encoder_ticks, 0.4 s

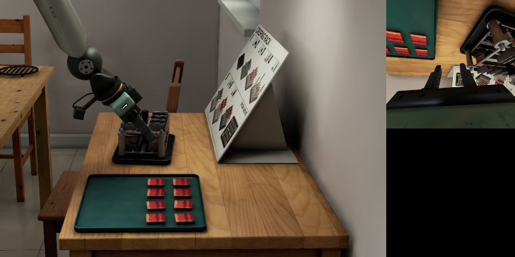R joints 19 31 18 127 -15 -13 -7, 574 17 102, 60 16 -78, -28 96 -2, 41. Torso joints 581. Base. Camera 600 -1338 564, 6 95 -31, 100 -5 2
2261,2403,2258,3489,1883,1895,1967,41,581,0,0,2048

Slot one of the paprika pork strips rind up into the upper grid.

2246,2489,2159,3499,1972,1720,1967,41,581,0,0,2048
